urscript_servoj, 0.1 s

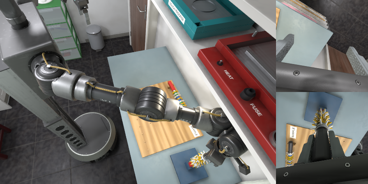R joints 79 47 5 11 47 -95 162, 480 -788 325, 0 0 -100, -97 -24 0, 28. L joints 150 28 -119 137 -53 37 -162, 349 190 493, 0 0 -100, 0 100 0, 110. Torso joints 928. Base. Camera 144 -731 1017, 30 46 -83, 84 -54 1
servoj([1.3705, 0.8209, 0.0824, 0.1978, 0.8181, -1.6607, 2.8279]) # right
rq_move(191) # right
servoj([2.6140, 0.4897, -2.0731, 2.3886, -0.9261, 0.6497, -2.8309]) # left
rq_move(0) # left
set_torso([0.928])
set_base([0.000, 0.000, 0.0000])

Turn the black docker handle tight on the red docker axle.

servoj([1.3701, 0.8210, 0.0836, 0.1976, 0.8116, -1.6599, 2.8340]) # right
rq_move(168) # right
set_base([0.000, 0.000, 0.0004])
